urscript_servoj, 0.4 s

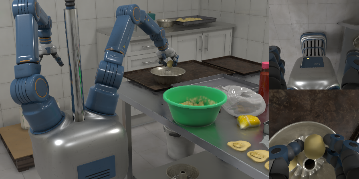R joints 26 27 -41 84 -2 27 84, 326 -724 110, 14 -50 -85, -79 -58 22, 31, tips 0 -28 116, 16 25 117, -15 25 117. L joints -49 36 -24 90 -4 66 120, 447 -30 177, 0 0 -100, 0 -100 0, 115, tips 0 72 116, 15 -71 117, -15 -71 117. Torso joints 94. Camera -1323 494 638, 82 -48 -32, -51 -86 -2
servoj([0.4564, 0.4626, -0.7178, 1.4706, -0.0390, 0.4669, 1.4675]) # right
rq_move(186) # right
set_thumb([0.000, -0.028, 0.116]) # right
set_index([0.016, 0.025, 0.117]) # right
set_middle([-0.015, 0.025, 0.117]) # right
servoj([-0.8471, 0.6279, -0.4190, 1.5669, -0.0737, 1.1561, 2.0863]) # left
rq_move(0) # left
set_thumb([0.000, 0.072, 0.116]) # left
set_index([0.015, -0.071, 0.117]) # left
set_middle([-0.015, -0.071, 0.117]) # left
set_torso([0.094])

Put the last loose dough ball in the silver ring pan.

servoj([0.5179, 0.5400, -0.6750, 1.5006, 0.0046, 0.3588, 1.4501]) # right
rq_move(188) # right
set_thumb([0.000, -0.027, 0.116]) # right
set_index([0.015, 0.024, 0.117]) # right
set_middle([-0.015, 0.024, 0.117]) # right
servoj([-0.8472, 0.6266, -0.4192, 1.5684, -0.0739, 1.1556, 2.0861]) # left
